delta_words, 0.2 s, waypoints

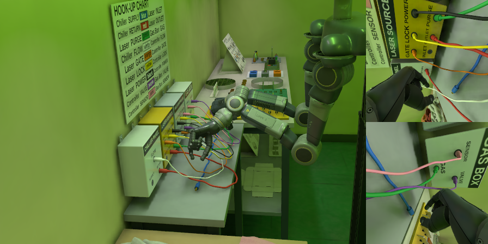R 140 668 1900, 11 71 70, -97 -6 21, 10, tips 15 29 124, 15 65 126, 7 44 74, -10 40 66, -22 39 59. L 7 613 1305, -23 71 -67, 96 6 -27, 11, tips 15 -29 124, 15 -65 125, 7 -44 74, -10 -40 66, -22 -39 59. Base. Camera 730, -3 34 94, 100 8 0

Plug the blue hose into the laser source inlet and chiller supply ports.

R left 1 down 9 near 1 cw 1 close 1t500500500i500500500m500500500r500500499l500500500 L left 1 down 8 away 2 ccw 1 close 1t500500500i500500500m500500500r500500500l500500499 B500500500
